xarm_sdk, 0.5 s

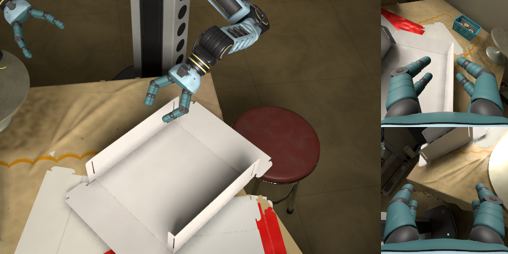R 408 -42 900, -1 85 -52, 89 -23 -39, 112, tips 19 -66 131, 19 66 131, -19 66 131, -19 -66 131. L 440 417 947, 81 -20 -56, -8 -97 24, 46, tips 19 30 132, 19 -33 132, -19 -33 132, -19 33 132. Camera 1029 861 1849, -52 -31 -80, -57 82 6
right.set_servo_cartesian([407.6, -41.8, 900.4, -143.0, -49.2, 45.9])
right.set_gripper_position(850)
right.move_thumb(18.6, -65.8, 131.2)
right.move_index(18.6, 65.7, 131.2)
right.move_middle(-18.6, 65.7, 131.2)
right.move_ring(-18.6, -65.7, 131.2)
left.set_servo_cartesian([439.8, 417.0, 947.4, 156.5, -52.6, 14.5])
left.set_gripper_position(354)
left.move_thumb(18.6, 29.8, 131.5)
left.move_index(18.6, -32.9, 131.6)
left.move_middle(-18.6, -32.9, 131.6)
left.move_ring(-18.6, 32.9, 131.6)

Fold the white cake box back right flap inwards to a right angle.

right.set_servo_cartesian([407.4, -41.9, 900.5, -143.0, -49.3, 45.8])
left.set_servo_cartesian([563.3, 363.6, 913.4, 149.7, -45.3, 35.3])
left.set_gripper_position(161)
left.move_thumb(18.6, 17.5, 130.3)
left.move_index(18.6, -18.5, 130.5)
left.move_middle(-18.6, -18.5, 130.5)
left.move_ring(-18.6, 18.5, 130.5)
